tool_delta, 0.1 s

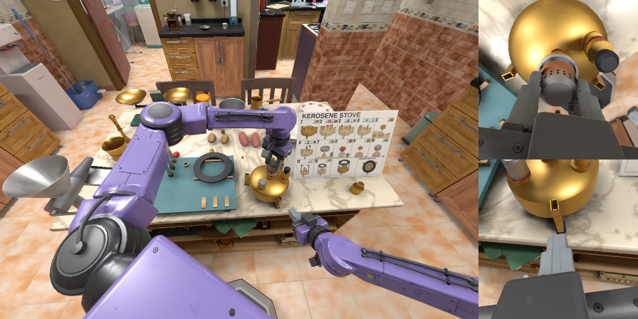R 192 599 263, -27 57 77, 95 0 33, 0. L 133 525 435, 0 100 0, 70 0 -72, 39. Base. Head 31 49. Camera 702, 0 75 66, 100 0 0

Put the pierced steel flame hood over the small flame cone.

L500500500500500500495 B500500500 E499500
